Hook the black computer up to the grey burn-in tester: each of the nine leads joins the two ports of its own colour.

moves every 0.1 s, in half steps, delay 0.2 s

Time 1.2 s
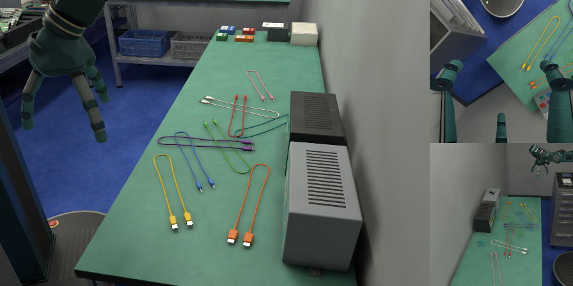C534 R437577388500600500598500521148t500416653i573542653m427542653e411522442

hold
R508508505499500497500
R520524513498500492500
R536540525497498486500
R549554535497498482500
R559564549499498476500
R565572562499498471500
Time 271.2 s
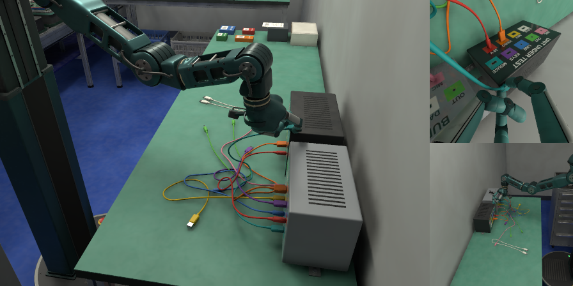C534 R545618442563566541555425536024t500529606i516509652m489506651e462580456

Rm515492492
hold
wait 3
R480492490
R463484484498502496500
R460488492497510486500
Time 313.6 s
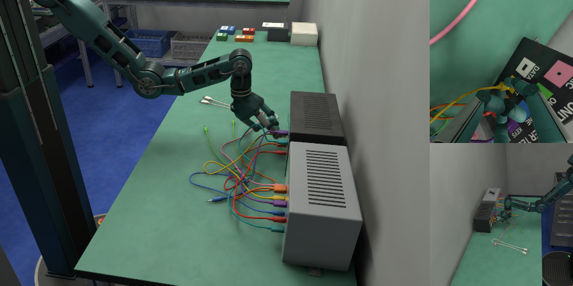C534 R542645480567573487572432485023t500530607i513508656m487508656e451605490

R511498497
hold
hold
hold
R508500498
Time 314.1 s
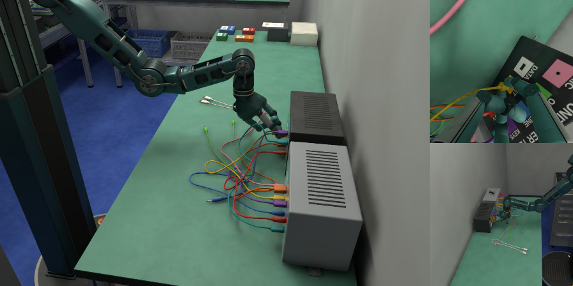C534 R544645480567573487572432486023t500530607i513507656m487508656e453603489

R514500497
R519500496
R522500495
R522500495
R523500493
R522500495
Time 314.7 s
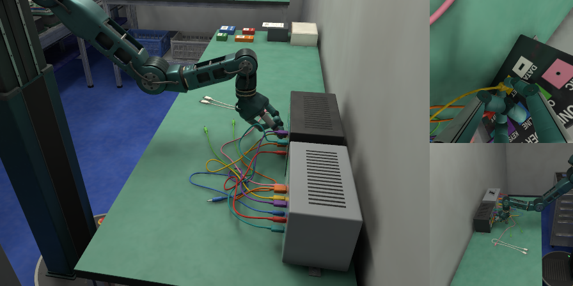C534 R546645480566574487572432486023t500529607i513507656m487507656e456601489

R519498496
R514498497
R507498497
R507498497
hold
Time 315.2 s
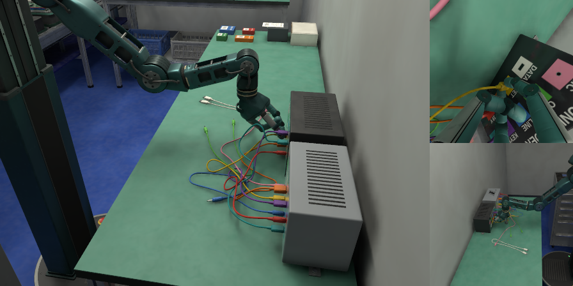C534 R546645480566574487572432486023t500529607i513507656m487507656e456600489

hold
Ri506503500m494503500
Ri509505500m491505500
Ri511506500m489507500
Ri507504501m494504501
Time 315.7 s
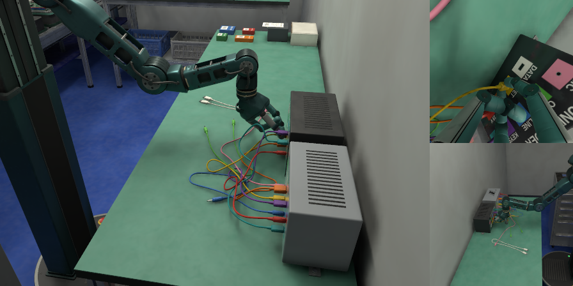C534 R546645480567573487572432486026t500530607i515508656m486508656e456601489

Ri502501500m501500500
Ri498499501m505497500
Ri494497500m508495499
Ri492495500m504498500
Ri494497499m500500499
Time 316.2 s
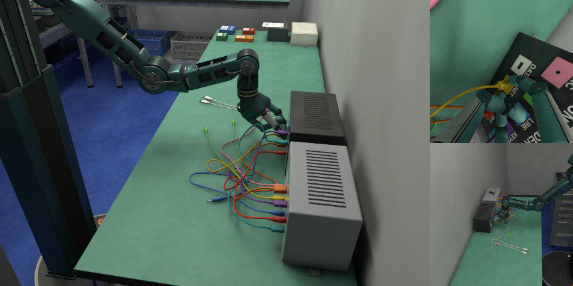C534 R547645479567573487572432485033t500529607i520512655m481511656e456601489

Ri500500498
Ri504503498m498501499
Ri509505499
Ri506503499
Ri501501499m499501499
